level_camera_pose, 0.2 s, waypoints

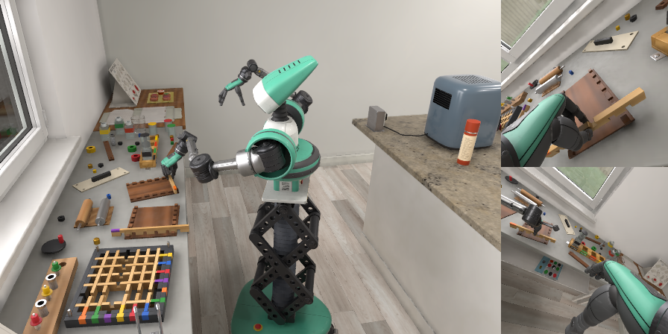R -100 631 2024, -1 100 -1, -100 -1 2, 96, tips 15 -12 123, 21 106 124, 4 106 125, -13 107 122, -28 104 102. L -403 912 1732, -1 100 -1, 92 1 39, 0, tips 15 -35 124, 16 -57 126, 7 -44 65, -10 -41 58, -21 -41 52. Base. Camera 962, 0 44 90, 100 1 0
R475658756499600499400499502096t500500500i500500500m500500500r500500500l500500500 L399728683499600499592501539000t500500500i500500500m500500500r500500500l500500500 B500500500

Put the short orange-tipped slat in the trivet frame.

R475658756499600500400499503096 L399720679499600499592501539000t501490497i502510496m500500499r500500499l500499499
